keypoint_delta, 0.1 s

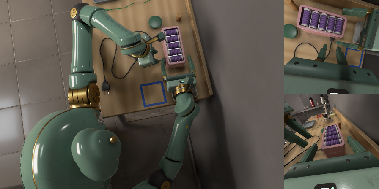R 134 1243 382, -15 23 96, 99 -1 16, 97. L 50 1220 392, 42 90 6, 16 -1 -99, 30. Camera 2154, 0 98 19, 100 0 0

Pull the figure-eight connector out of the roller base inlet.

R500500499541500507462499494 L500500500500499500500499500
